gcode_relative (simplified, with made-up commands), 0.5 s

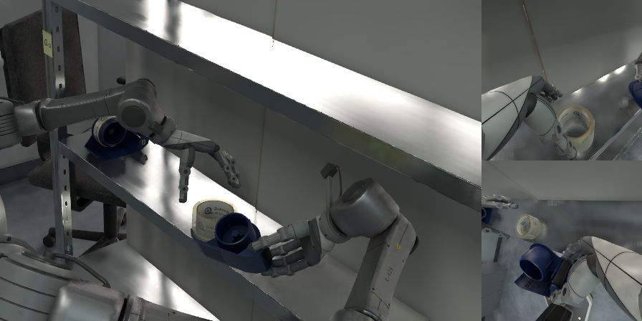R 579 -150 104, -72 59 -36, 58 23 -78, 63, tips 12 11 134, 25 91 135, 7 89 135, -11 87 131. L 667 101 88, -1 -45 -89, -96 24 -12, 104, tips 9 10 133, 25 -110 136, 7 -112 136, -11 -113 131. Camera -201 -892 849, 61 64 -46, 74 -66 7

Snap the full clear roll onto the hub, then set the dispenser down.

T1 G91 G1 X0.0 Y0.0 Z0.0 A0.0 B0.0 C0.0 S47.9
T2 G91 G1 X-1.9 Y-11.5 Z-25.9 A0.0 B0.0 C0.0 S103.6
